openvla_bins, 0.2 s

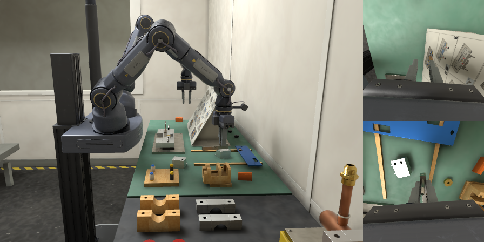R 169 87 1166, 0 97 23, 26 22 -94, 13. L 30 -113 1685, 0 97 24, 100 -1 4, 25. Base. Camera 449, 0 -97 -24

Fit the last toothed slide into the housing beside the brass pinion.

101 122 151 128 183 141 1 128 128 128 128 128 128 57 128 128 128
